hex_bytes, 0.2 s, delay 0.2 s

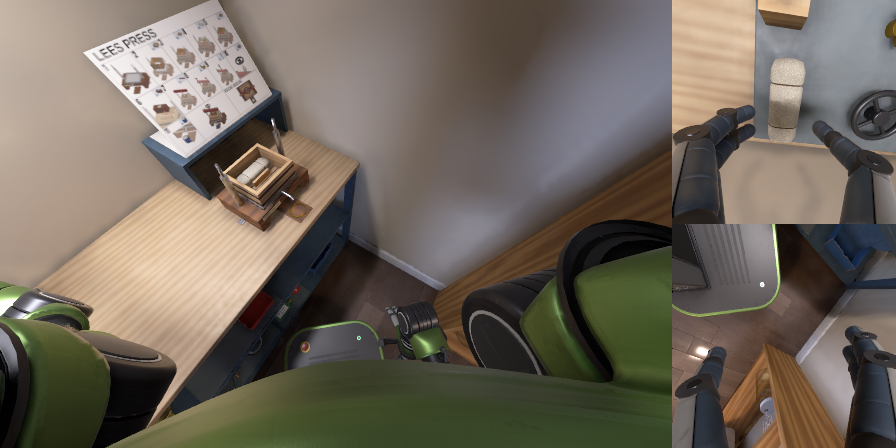R 198 822 62, -4 97 24, -15 -25 96, 126, tips 0 -75 146, 12 74 147, -12 74 147. L -891 626 88, 1 100 0, -51 0 -86, 62, tips 0 40 145, 12 -39 147, -12 -39 147. Base. Head -9 60. Camera 1526, 0 87 50, 100 0 0

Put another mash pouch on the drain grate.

800800800800800800000800800800800800800800800800800800800800800800809800800800800800800800800800800800800800800
